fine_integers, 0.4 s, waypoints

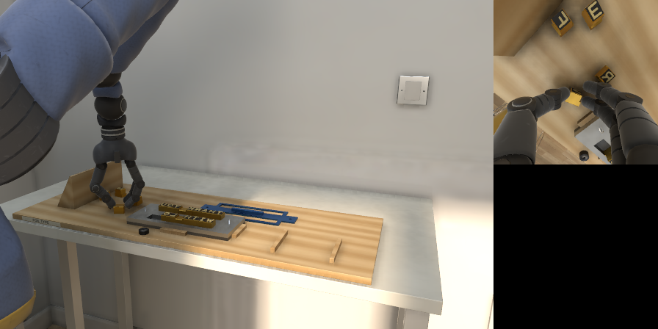R 622 82 46, 5 2 -100, 76 -65 2, 21, tips 0 -22 175, 15 22 177, -15 22 177. Base. Camera -232 -723 447, 87 42 -26, 44 -90 1
62220,8227,4566,28515,13140,846,2122,0,-2181,17503,1517,2184,17706,-1517,2198,17700,0,0,0

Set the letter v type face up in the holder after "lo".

62220,8227,3966,28523,13145,864,2798,0,-2580,17624,1517,2484,17778,-1517,2491,17774,-2,5,5
